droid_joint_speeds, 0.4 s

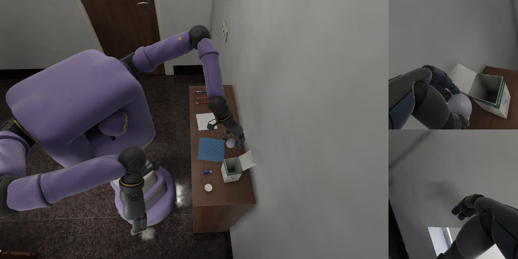R joints 114 12 -104 84 -98 108 -98, 494 -121 1372, -26 -34 -91, 89 -45 -9, 83, tips 17 -11 104, 26 92 107, 7 92 107. L joints -52 130 34 104 67 -44 83, 535 354 1257, 3 -6 -100, -95 -32 -1, 35, tips 16 -12 106, 26 -62 107, 7 -62 107. Torso joints 594. Camera 714 -84 2015, -38 41 -83, 73 68 0

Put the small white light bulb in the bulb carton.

[0.01, 0.00, 0.00, 0.00, 0.01, 0.01, 0.00, 0.00, 0.000, 0.000, 0.000, 0.000, 0.000, 0.000, 0.000, 0.000, 0.000, -0.35, 0.47, 0.26, -0.51, 0.37, 0.13, -0.48, 0.76, 0.000, 0.000, 0.000, 0.000, 0.000, 0.000, 0.000, 0.000, 0.000, -0.003]
